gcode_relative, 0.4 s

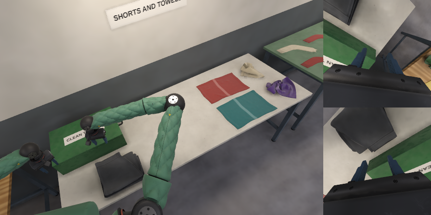R 635 -135 292, 0 0 -100, 34 94 0, 58. L 624 184 291, 0 0 -100, -35 94 0, 58. Base. Camera -168 -301 1317, 63 -22 -75, -45 -89 -11

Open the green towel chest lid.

T1 G91 G1 X-0.2 Y0.0 Z0.1
T2 G91 G1 X-0.2 Y0.1 Z0.1
M100 (base) 28.0 23.1 0.1
